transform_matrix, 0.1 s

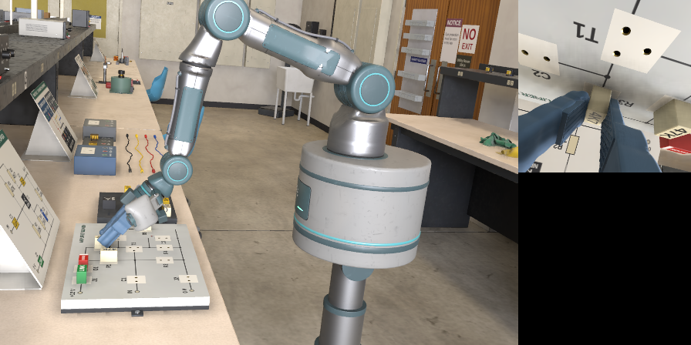R 660 98 54, 65 9 -76, -12 99 1, 18. Base. Camera 498 1468 597, -14 -96 -24, -99 12 9
matrix: -0.754 -0.118 0.647 0.660 -0.082 0.993 0.086 0.098 -0.652 0.012 -0.758 0.054; gripper: 0.018
base: 0.000 0.000 0.000

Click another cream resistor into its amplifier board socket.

matrix: -0.761 -0.114 0.639 0.659 -0.076 0.993 0.085 0.097 -0.645 0.016 -0.764 0.051; gripper: 0.000
